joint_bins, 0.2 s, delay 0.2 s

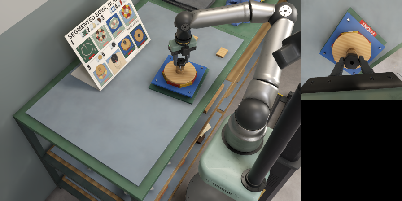R joints 85 61 94 119 -62 79 -109, 423 -164 139, 0 0 -100, -62 -79 0, 42. Torso joints 496. Camera -18 739 1162, 34 -50 -80, -84 -55 -1

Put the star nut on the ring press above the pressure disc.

129 130 127 128 128 126 127 76 128
